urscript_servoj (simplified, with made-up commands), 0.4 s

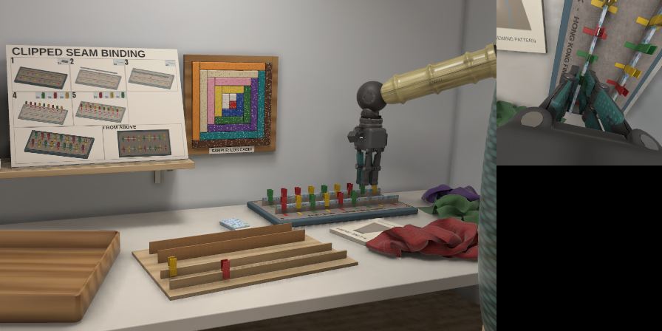R joints 108 40 57 82 107 71 -49, 867 -297 884, 0 1 -100, 99 -10 0, 11. Torso joints 602. Base. Camera -306 699 1200, 87 -46 -19, -46 -89 2
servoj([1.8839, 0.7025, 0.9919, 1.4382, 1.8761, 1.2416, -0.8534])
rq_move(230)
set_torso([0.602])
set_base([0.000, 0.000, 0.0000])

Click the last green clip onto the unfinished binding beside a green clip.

servoj([1.8658, 0.7082, 0.9851, 1.4065, 1.8677, 1.2299, -0.8868])
rq_move(255)
set_base([0.000, 0.000, -0.0001])
